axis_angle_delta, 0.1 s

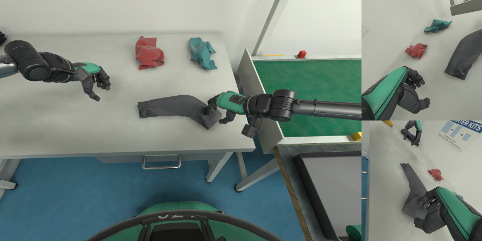R 435 -150 826, 14 15 -98, 69 69 21, 32, tips 15 23 124, 21 70 126, 4 71 125, -13 71 121, -28 73 110. L 508 242 895, 0 0 -100, -94 34 0, 36, tips 15 -21 124, 21 -72 125, 4 -73 125, -12 -73 122, -28 -75 109. Base. Head -3 52. Camera 117 -4 1308, 54 -3 -84, -5 -100 1

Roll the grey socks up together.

right position: 0.6 0.6 -1.0; rotation: 0.57 -0.82 0.00 0.9; gripper: 3.2; thumb: 0.0 0.0 0.0; index: 0.0 0.1 0.0; middle: 0.0 0.0 0.0; ring: 0.0 0.0 0.0; little: 0.0 0.0 0.0
left position: 0.0 0.0 0.0; gripper: 3.7; thumb: 0.0 0.1 0.0; index: 0.0 0.0 0.0; middle: 0.0 0.1 0.0; ring: 0.0 0.0 0.0; little: 0.0 0.0 0.0
base: 0.0 0.0 0.0
head: -0.1 0.0
